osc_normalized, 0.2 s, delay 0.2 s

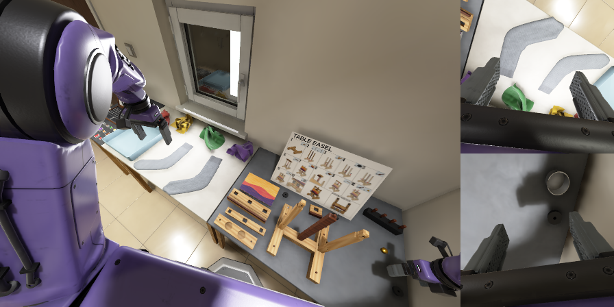R 284 -571 110, -1 -2 -100, -6 -100 2, 82. L 446 370 405, 0 0 -100, 0 100 0, 94. Base. Camera 125 18 786, 63 15 -77, 23 -97 0

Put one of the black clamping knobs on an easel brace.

[-0.014, -0.006, -0.076, 0.000, 0.008, -0.022, -0.74, 0.000, 0.000, 0.000, 0.000, 0.000, 0.000, -1.00, 0.000, 0.000, 0.000]
